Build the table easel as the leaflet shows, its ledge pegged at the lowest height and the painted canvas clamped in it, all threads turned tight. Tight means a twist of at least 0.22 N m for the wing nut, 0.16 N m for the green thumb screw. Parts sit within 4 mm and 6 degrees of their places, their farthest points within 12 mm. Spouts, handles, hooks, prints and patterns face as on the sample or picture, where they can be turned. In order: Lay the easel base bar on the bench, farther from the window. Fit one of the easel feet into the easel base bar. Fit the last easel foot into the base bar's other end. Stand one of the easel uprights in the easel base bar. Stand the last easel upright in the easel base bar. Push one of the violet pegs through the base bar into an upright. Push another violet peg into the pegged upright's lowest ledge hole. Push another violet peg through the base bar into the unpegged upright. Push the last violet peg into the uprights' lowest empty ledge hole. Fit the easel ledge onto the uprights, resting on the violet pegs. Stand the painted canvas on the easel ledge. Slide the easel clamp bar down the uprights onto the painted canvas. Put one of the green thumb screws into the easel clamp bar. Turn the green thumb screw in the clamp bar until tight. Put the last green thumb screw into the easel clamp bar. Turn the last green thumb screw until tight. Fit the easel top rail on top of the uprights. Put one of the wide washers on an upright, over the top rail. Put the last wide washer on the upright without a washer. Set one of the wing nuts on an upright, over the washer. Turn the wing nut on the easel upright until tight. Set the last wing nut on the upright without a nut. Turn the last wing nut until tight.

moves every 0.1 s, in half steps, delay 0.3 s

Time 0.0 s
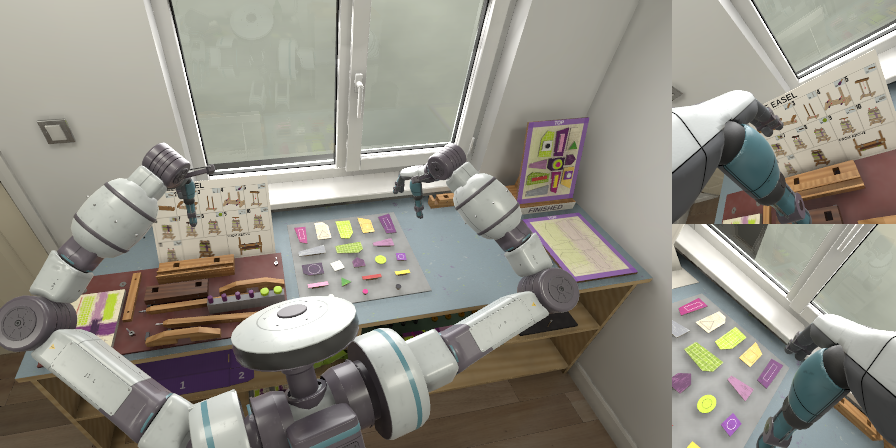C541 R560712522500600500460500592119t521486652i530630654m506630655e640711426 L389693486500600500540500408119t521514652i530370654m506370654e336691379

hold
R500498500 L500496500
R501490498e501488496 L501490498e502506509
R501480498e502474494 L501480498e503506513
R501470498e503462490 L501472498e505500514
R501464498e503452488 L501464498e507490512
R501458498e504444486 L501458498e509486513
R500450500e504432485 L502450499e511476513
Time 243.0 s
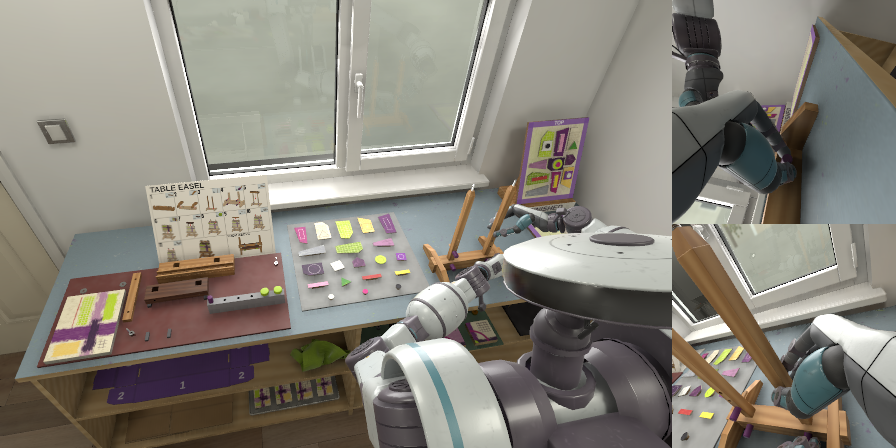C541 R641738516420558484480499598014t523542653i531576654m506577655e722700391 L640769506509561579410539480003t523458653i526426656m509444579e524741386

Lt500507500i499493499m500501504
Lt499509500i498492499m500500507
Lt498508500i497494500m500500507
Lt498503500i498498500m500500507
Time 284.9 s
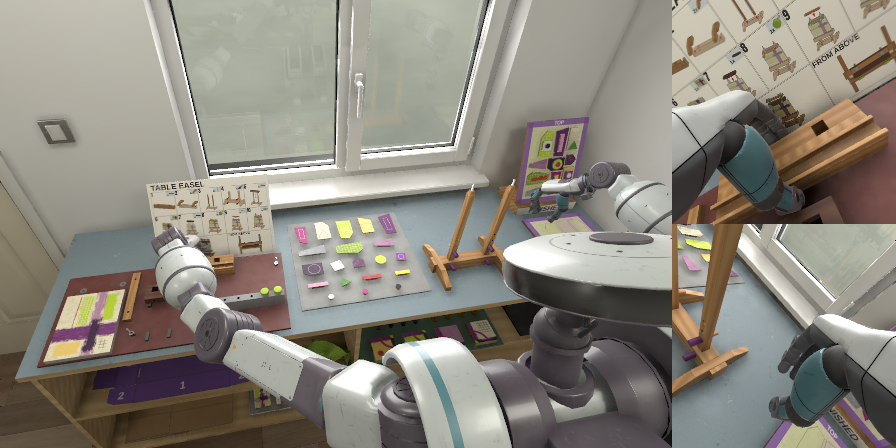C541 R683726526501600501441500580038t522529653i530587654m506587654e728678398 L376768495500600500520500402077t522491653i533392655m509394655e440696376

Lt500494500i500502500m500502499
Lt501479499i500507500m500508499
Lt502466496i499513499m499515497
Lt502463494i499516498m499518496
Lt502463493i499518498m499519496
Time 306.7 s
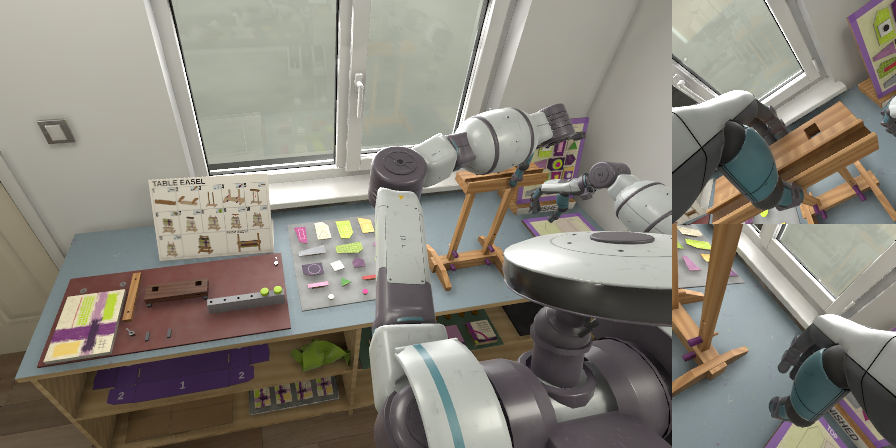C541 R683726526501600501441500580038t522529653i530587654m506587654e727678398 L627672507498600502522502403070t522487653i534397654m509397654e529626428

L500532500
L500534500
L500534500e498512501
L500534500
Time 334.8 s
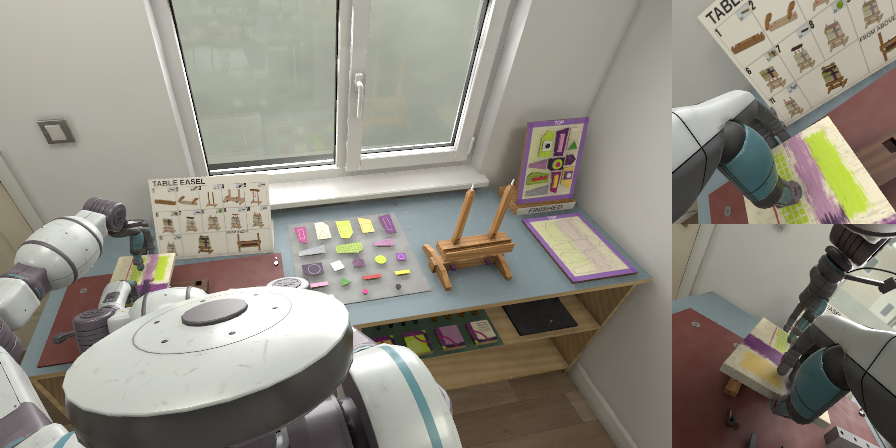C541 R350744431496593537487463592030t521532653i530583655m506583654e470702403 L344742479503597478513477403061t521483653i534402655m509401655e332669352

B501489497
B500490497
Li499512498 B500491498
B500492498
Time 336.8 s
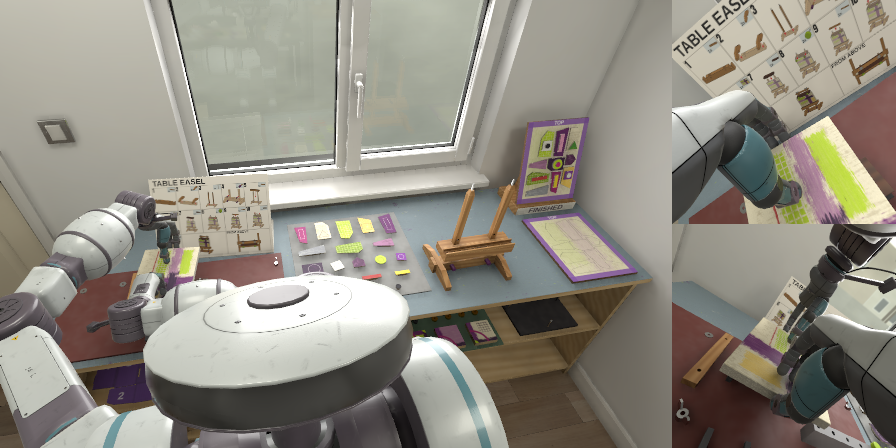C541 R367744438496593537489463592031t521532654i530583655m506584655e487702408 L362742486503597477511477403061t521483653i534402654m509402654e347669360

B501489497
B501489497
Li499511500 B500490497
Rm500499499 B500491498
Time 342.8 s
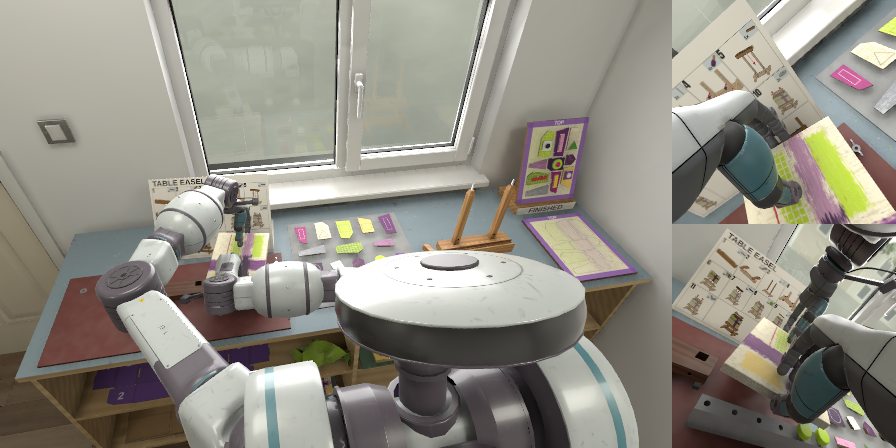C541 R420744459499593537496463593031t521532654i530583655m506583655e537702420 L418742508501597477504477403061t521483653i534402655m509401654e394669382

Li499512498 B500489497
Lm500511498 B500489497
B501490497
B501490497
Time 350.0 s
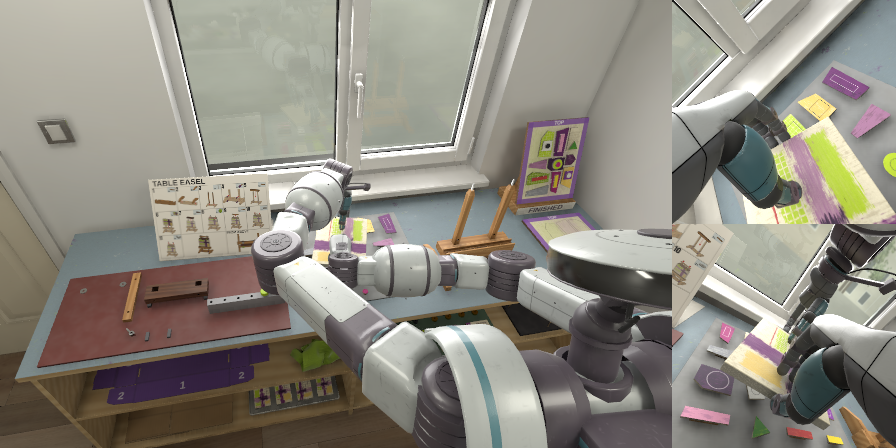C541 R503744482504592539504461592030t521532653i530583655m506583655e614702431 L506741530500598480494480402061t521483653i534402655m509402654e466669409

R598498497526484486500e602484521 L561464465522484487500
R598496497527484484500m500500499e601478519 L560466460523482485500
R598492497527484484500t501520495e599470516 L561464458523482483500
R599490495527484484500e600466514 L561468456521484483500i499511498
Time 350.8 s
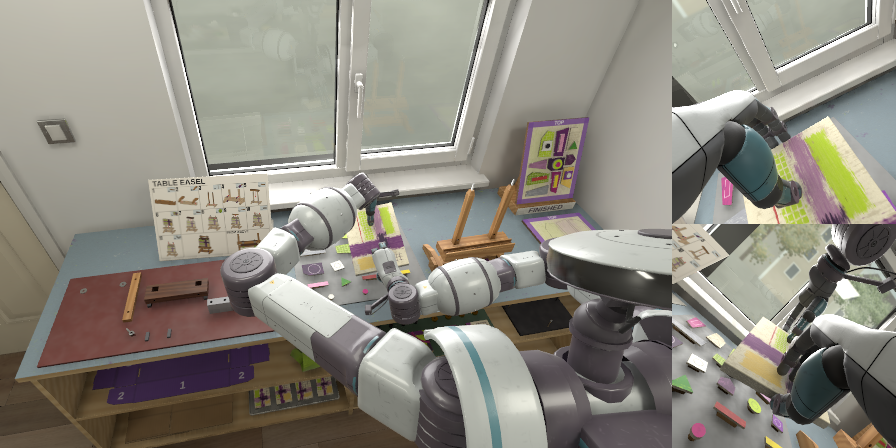C541 R539743478506572569475434571030t521533653i530583655m506583654e652696439 L529725521519597515517512402060t521483653i534403655m509402654e453671395

R596480497525484484500e594450496 L565476451520484480500i498509499m500509499
R595476501526484482500e595446492 L567474452520484480500
R595478501524484481500e595446486 L567478450520486480500
R593474502524484481500t502520496e594442482 L567478452520486480500
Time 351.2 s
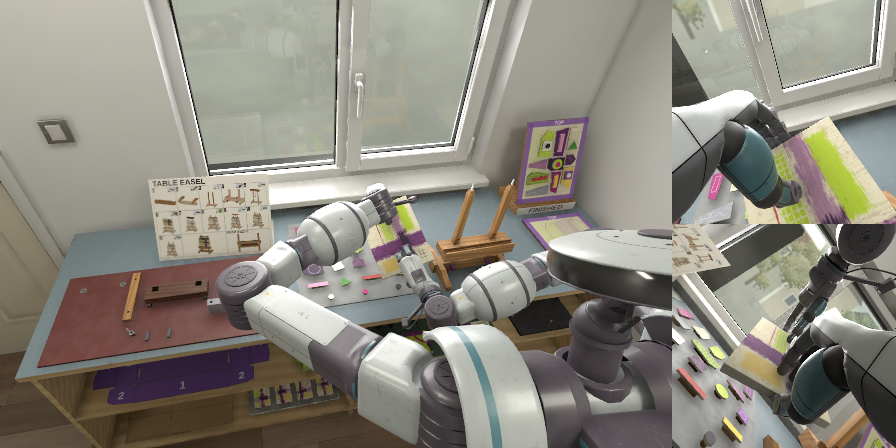C541 R559740475506559581458428556030t521533653i530583655m506583654e671689439 L541717514528590534532525408059t521483653i534403654m509403655e450676390

R591472501524482481500e606456466 L567480452520484480500m500508498
R591474501522482481500e617474449 L567486452520484480500i500509500
R590472505522482481500t503519495e626488432 L566488454520484478500
R587470507524482481500e621482427 L566488455520486478500i500509500
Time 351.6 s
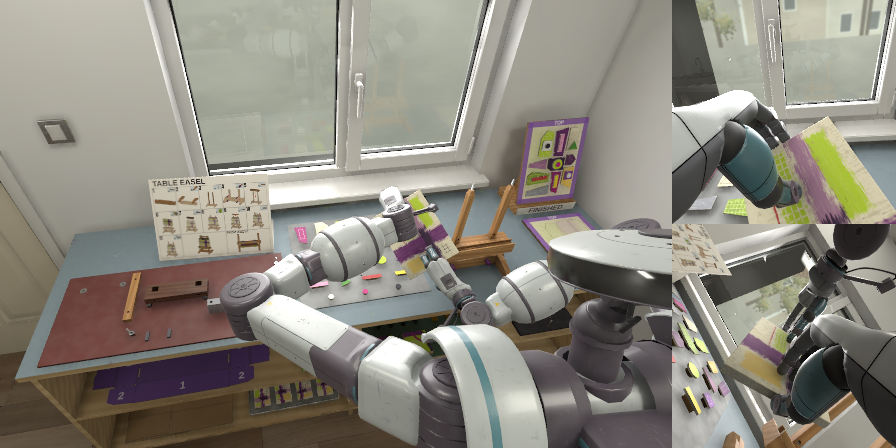C541 R579736474503545589443427538030t521533653i530583655m506583655e691678436 L553710506534579551546533418060t521482653i533403654m509403655e452684388

R583472506524482481500e617486417 L566494455518486478500i500509499
R580468509524480481500t502518495e611484410 L563492459518484478500
R578470510522480481500m500500499e600474411 L562498461518484478500i499509499
R577470514522480479500t501517495e583458423 L564500463518484480500m499508498
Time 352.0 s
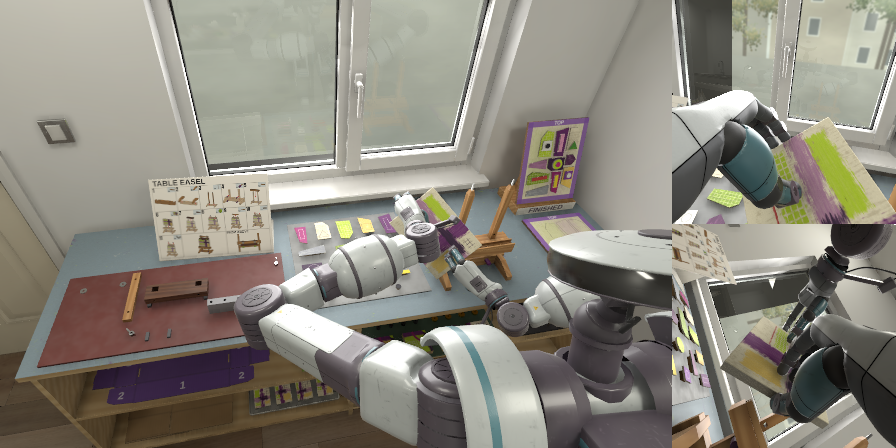C541 R600731474496530595428433518029t522533654i530583655m506583655e722674420 L566705498537563568562538431060t521482653i534402655m509402655e460698390

R572468517522480479500e572460424 L563502465518484480500
R568472518520480480500t500517496e569470421 L560508468518482478500
R565470519520478480500m500500501e556468428 L560508470518482478500
R565472521520478478500e545462440 L559512472516484477500
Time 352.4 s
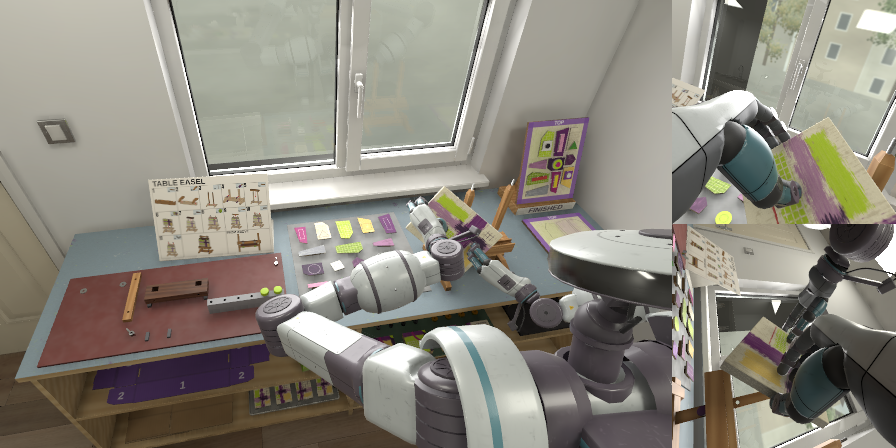C541 R615726476489519598418443501029t522533653i530583655m506583654e736669406 L575702492536550579574536443060t521482653i533402655m509402654e468707392

R560470524520478478500 L558512476516484477500
R555476525518478480500e530478450 L557518480516482477500i500509498e595572494
R550474528518478480500e523482459 L556518484518482478500e605584480
R548476531518478478500 L556522486518482478500e610586469
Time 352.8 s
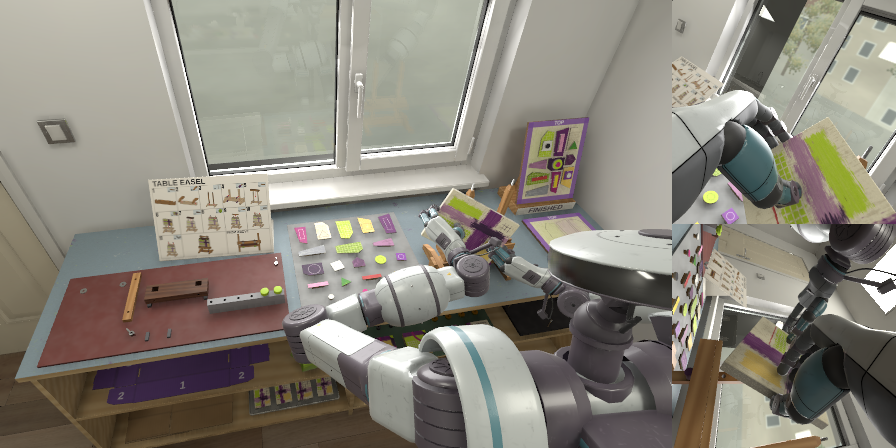C541 R629721479478508597411457483030t522532653i530583655m506583655e749662391 L584703487532533589586530458061t521482653i533402655m509402654e483719395

R543476534518478478500t500518496 L553524487516482479500i500508499e611580463
R538478535518478480500 L550524493516482479500e612572460
R532484535515478481500 L549526496516482479500e608562461
R526486536513480481500 L546526498515484481500m500509499e597542472
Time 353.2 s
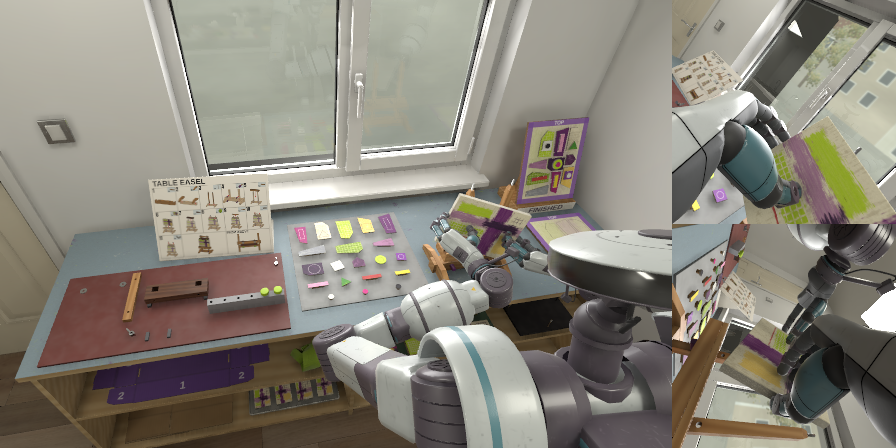C541 R641717484465501594410474466030t522532653i530583655m506583655e755658381 L593705484522518596594521474061t521482653i534402654m509402654e502734391

R519486536513480483500t501516496 L543526501513484481500i499509500e585526485
R512492540512482485500 L538530512513486483500e584524481
R507502545510482484500 L534534521510488484500i499509500m500509499e584526473
R497510549507486488500 L523536531507492489500e563516482
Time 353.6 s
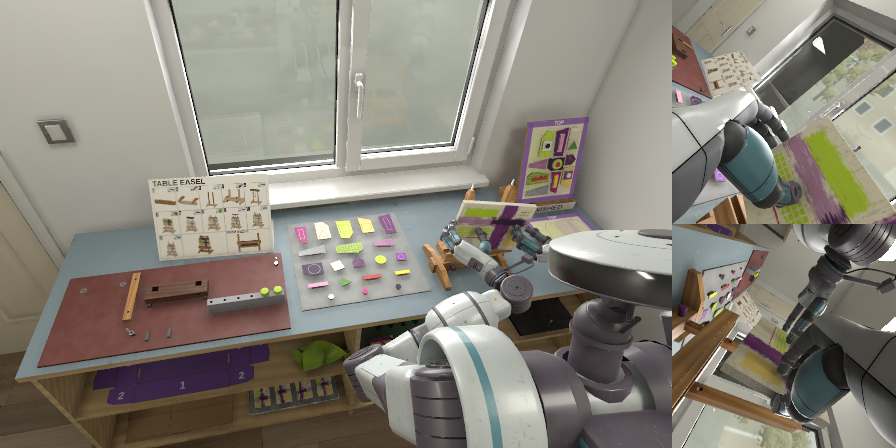C541 R649715491453498588412490453030t521533653i530583655m506583655e755652382 L600709484511505599599510489061t521482653i534402654m509401654e522746384

R490516547504490493500 L514534535504496493500e538504498
R483524539t501516496 L507532537503498497500e519496507
R482522530 L504524532
R483512516502498501500 L505512520
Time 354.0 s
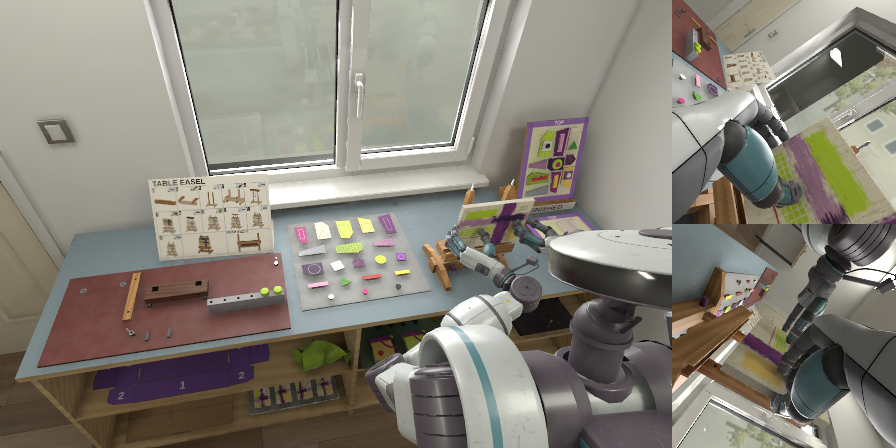C541 R652716500444497583417502444030t521533653i530583655m506583655e751649389 L604716488501498600600500499061t521482653i534401655m509401655e537751380

hold
Rt501515496
R488494497500498500500
Rm500500499
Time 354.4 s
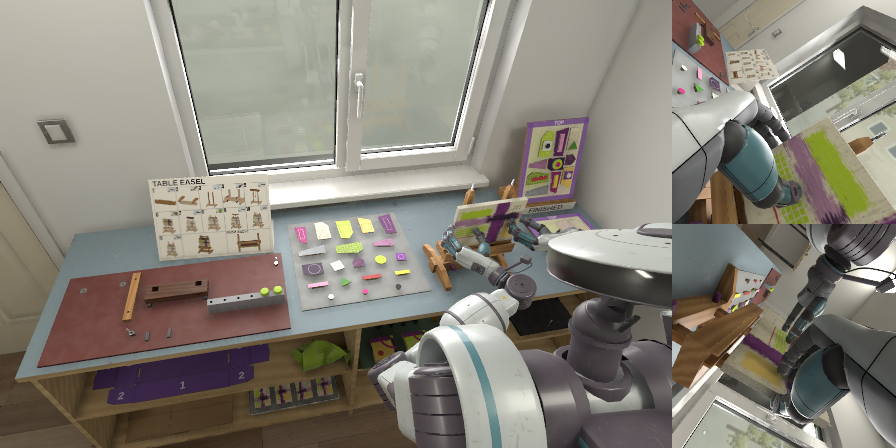C541 R651720506443497582418503443030t521533653i530583655m506583655e746650396 L603720494500497600600499500061t521482653i534402655m509401655e539750381

R486498498
Li500509499
hold
L510498503m499509498
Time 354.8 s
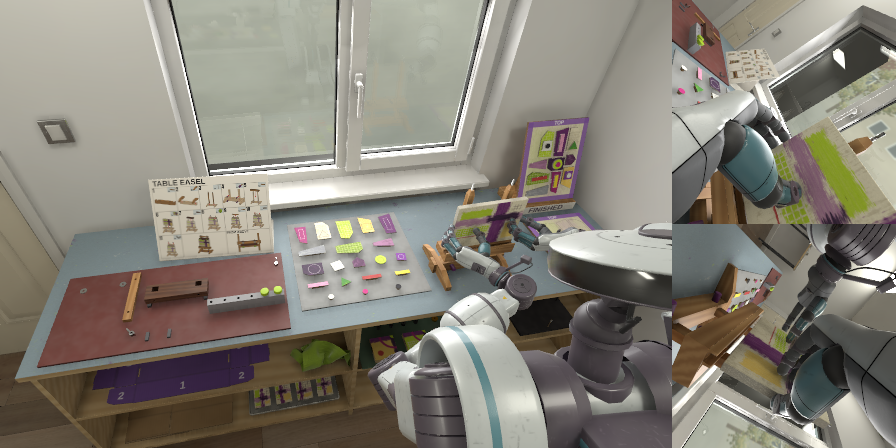C541 R651719506443497582418503443030t521533653i530583655m506583654e746650396 L603720493500497600600499500061t521482653i534402655m509402655e539750381

R486498505m500500501 L508498510
R483502516499496502500 L505498520499502502500
R480504522 L503500521m500508498
R481506516499496502500 L504506518498502501500
R486510507t501515497 L508510510i499508498
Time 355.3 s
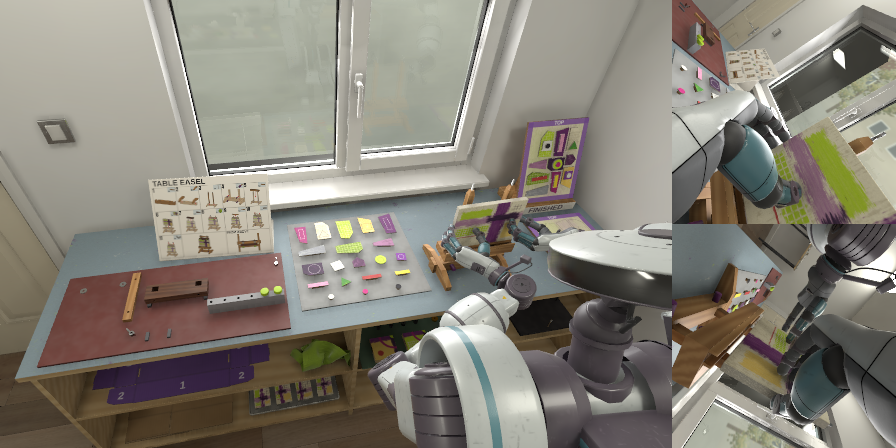C541 R651720507444497582417503444030t521533653i530583655m506583654e745651398 L603720494500497600600499500060t521482653i534402655m509402654e539750382

R487514501 L509512505
R488514499 L510514501i499508499
R486514498 L510516503m500507499
R486510496 L510512503
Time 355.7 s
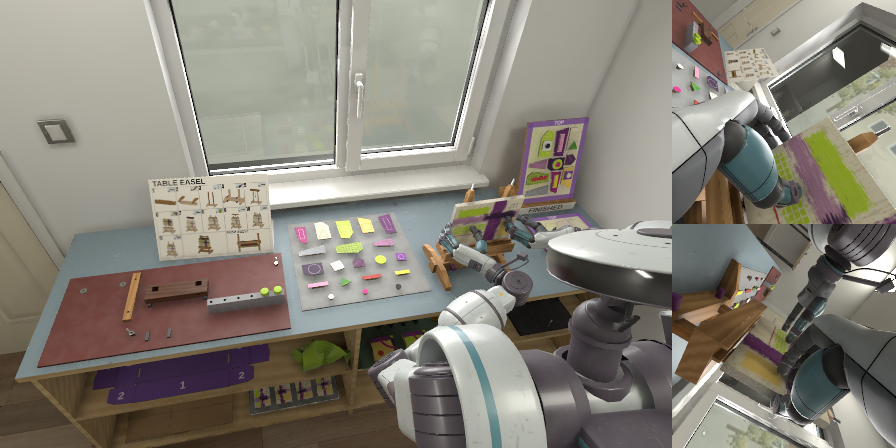C541 R650722510443497582418502443030t521532653i530583655m506583655e743652401 L602722497500498600600500500060t521482653i534403654m509403654e539750382

Rm500500499
R488500497 Li499508500m499507499
Rt503516497
Li499508500m499507499
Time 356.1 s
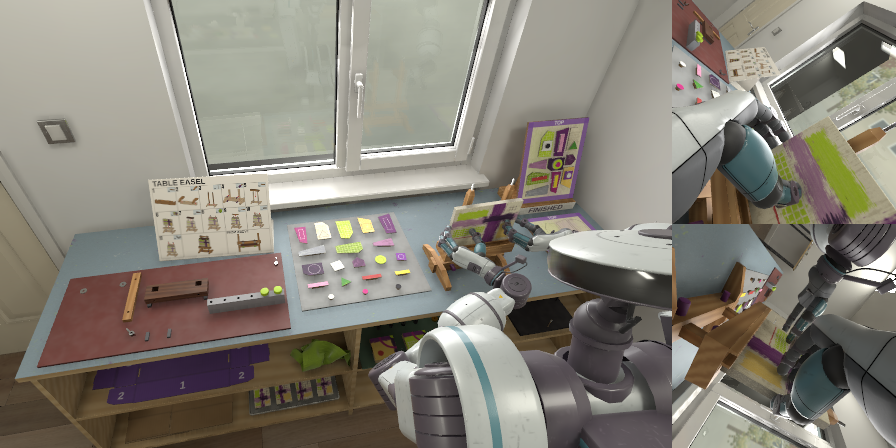C541 R650724510443497582418502443031t520532653i530583655m506583655e742653402 L602724497500498600600500500060t521482653i534402654m509402654e540750381

R492500498m500500501 L506502502e494498507
R498498499t503516496 L499500502i499508499m499507499e490498506
R504498501 L494500500
R506498502 L490498499i499506499m500505499
R515498504 L483498495
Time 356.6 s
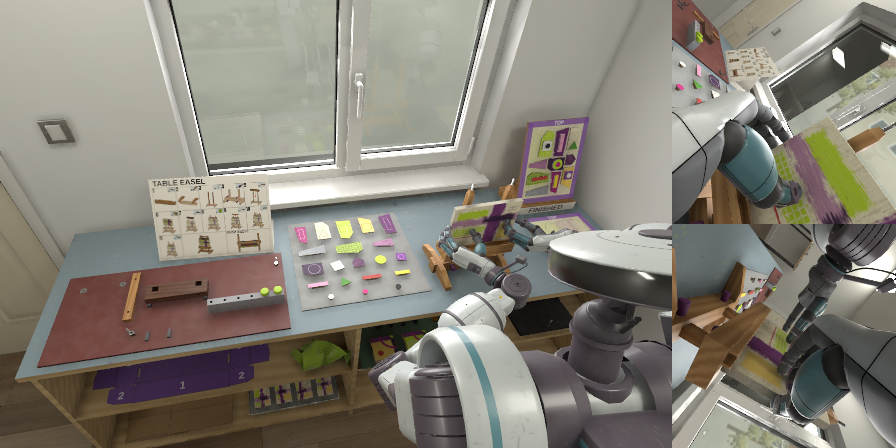C541 R650724510443497582418502443030t521532653i530583655m506583654e742653401 L602724497500498600600501500060t521482653i534402655m509402654e539750381

R525498507t502508498m500499499 L473498493i500502500m500501500
R531498508t501502500 L469500494i500498500m500497500
R529498508t499490503 L469500494i501494501m500495501
R521498506t498487503 L478500496m500495501
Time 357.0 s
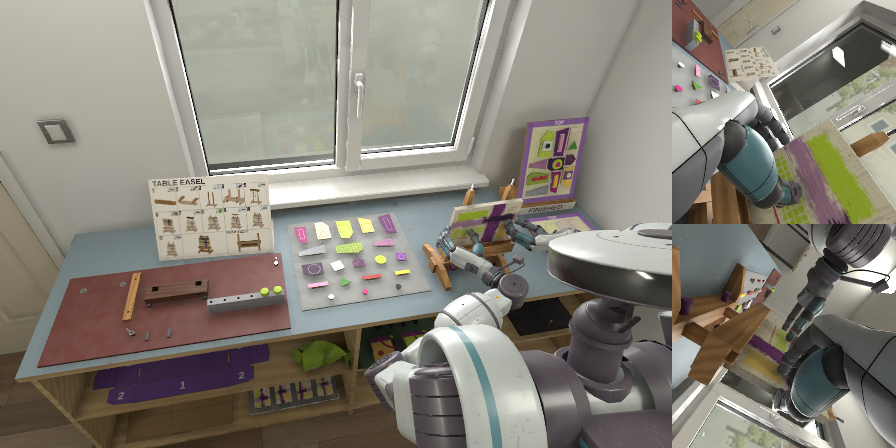C541 R653724511442497581419502442018t523545650i530583655m506583655e743653401 L599724496501498600600500499054t521482653i533409654m509408653e535751380

R510500503t498489502 L490500497i501496500
Rt499494501 Li500498500
hold
L500500500
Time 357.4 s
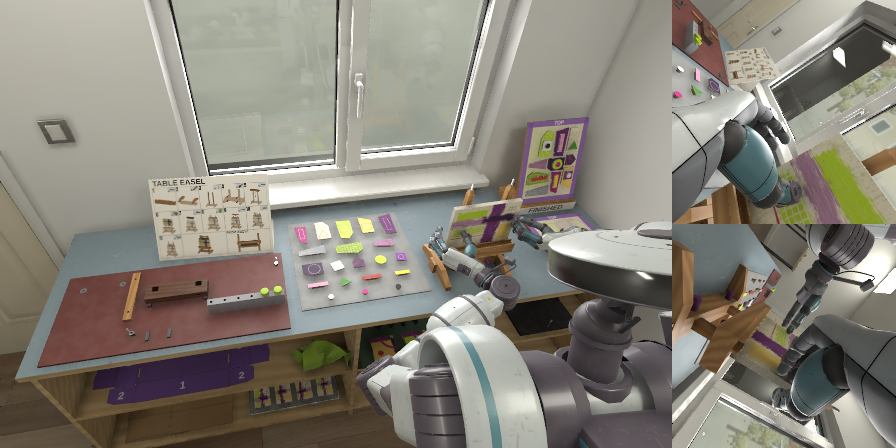C541 R658724512442497581419502442024t522539652i530583655m506583654e743653401 L593724495501498600600500499059t521482653i534404655m509403654e531752378

R503500488 L502500486e494500498
R507498473 L503498464m500499500e491506487
R512496454 L503498435498500501500t500504500i500496500m500496500e481514470
R518494441 L497498410495502505500t500506500i500494500m500493500e471520455
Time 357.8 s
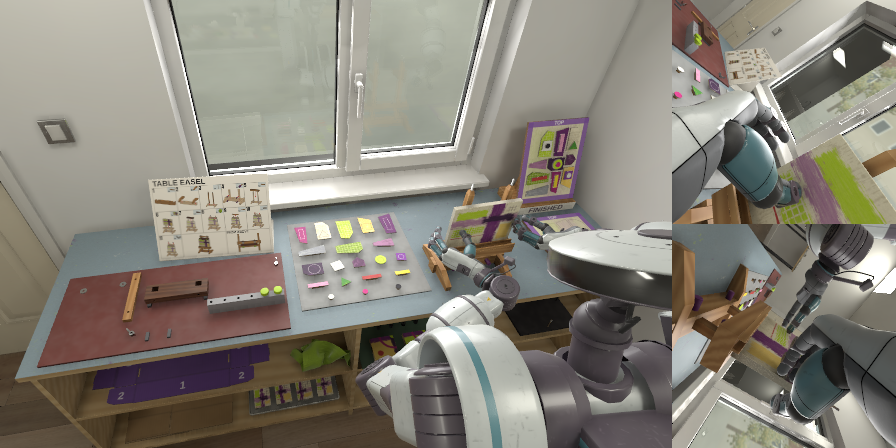C541 R658724511442497581419502442030t521533653i530583655m506583654e744653400 L593724494501498600600500499060t521482653i534402655m509402655e531752378

R517496443 L473502414487506511500e441518449
R514498456 L443504435477512517500i500497500e428520429
R507500475500500500500 L414506458470514519500e412514425
L400506471470514519500t500501500e394496439
